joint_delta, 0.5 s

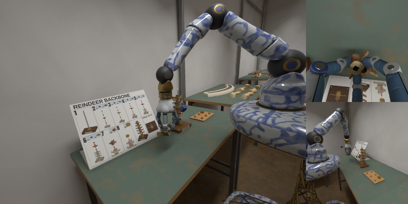R joints -27 45 28 101 -30 41 1, 380 361 875, 1 1 -100, 33 94 2, 24, tips 0 -21 146, 16 10 147, -17 11 146. Torso joints 569. Base. Camera -63 756 1168, 78 -58 -26, -61 -79 -8

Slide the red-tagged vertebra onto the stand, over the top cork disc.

R604351507519624595551485t500512495i484489491m516490491 B500500500
